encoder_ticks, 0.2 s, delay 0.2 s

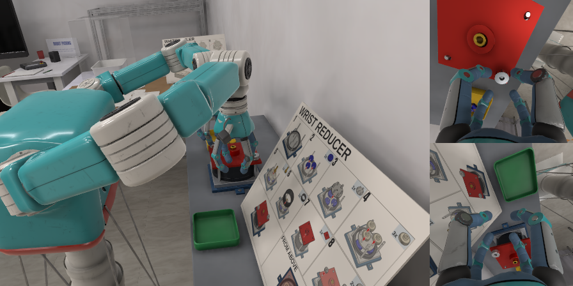R joints 112 61 -82 99 -65 92 128, 456 -188 150, 0 1 -100, -41 91 1, 44, tips 0 -29 123, 28 0 123, 0 28 123, -28 0 123. L joints 108 39 -74 95 -72 92 -35, 430 52 111, 0 0 -100, -43 -90 0, 44, tips 0 29 123, 29 0 123, 0 -29 123, -29 0 123. Torso joints 320. Base. Camera 363 -820 510, 7 90 -43, 99 -11 -8
3325,2739,1112,3178,1307,3090,3503,44,0,-29,123,28,0,123,0,28,123,-28,0,123,3272,2488,1205,3133,1228,3096,1645,44,0,29,123,29,0,123,0,-29,123,-29,0,123,320,0,0,2048

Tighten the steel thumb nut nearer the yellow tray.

3260,2899,1119,3335,1278,3058,3249,44,0,-28,123,29,0,123,0,29,123,-28,0,123,3253,2482,1192,3148,1208,3074,1661,45,0,29,123,28,0,123,0,-29,122,-29,0,123,321,0,0,2048
